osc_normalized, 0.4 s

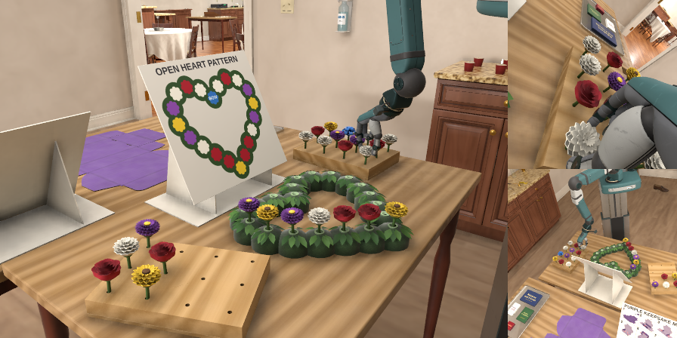R 281 -330 88, 0 -1 -100, 53 -85 1, 27, tips 15 17 124, 15 74 126, 6 43 74. Camera 490 875 506, 9 -92 -38, -100 -9 -1

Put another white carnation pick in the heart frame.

[0.038, 0.036, 0.236, -0.001, -0.001, 0.035, 0.77, 0.007, 0.029, -0.006, 0.002, -0.024, -0.006, 0.000, -0.001, -0.029]
